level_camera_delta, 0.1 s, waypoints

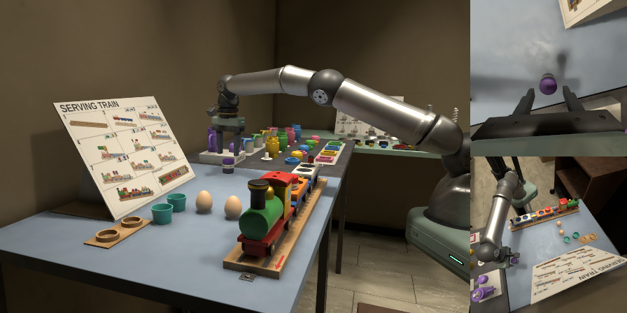R -22 242 1248, 0 100 0, -84 0 55, 57. Camera 318, 0 20 98, 100 -1 0

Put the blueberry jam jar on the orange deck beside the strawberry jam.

R500531499499499500500
